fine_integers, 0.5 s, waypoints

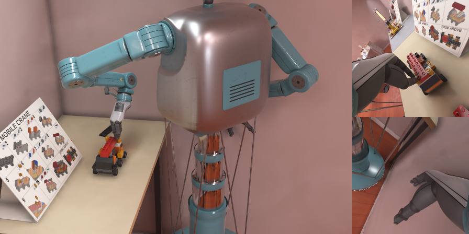R 93 -275 -12, -28 -30 -91, 87 33 -38, 96, tips 15 -12 123, 21 106 124, 4 106 125. L 214 301 111, 0 0 -100, 70 -71 0, 0, tips 16 -41 123, 16 -56 125, 6 -44 74. Base. Camera -1194 1030 982, 72 -52 -45, -59 -81 -1
9263,-27495,-1166,-16633,-25058,6416,9600,1505,-1197,12309,2122,10566,12424,404,10619,12530,21411,30097,11129,-29065,-11919,-77,0,1594,-4119,12319,1634,-5572,12513,630,-4352,7429,0,0,0

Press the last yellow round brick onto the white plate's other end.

9298,-27467,-1134,-16631,-25056,6418,9600,1501,-1190,12311,2123,10560,12426,403,10614,12531,21256,29590,13016,-29066,-11920,-40,0,1494,-3619,12519,1601,-5564,12488,567,-4349,7397,-8,4,0
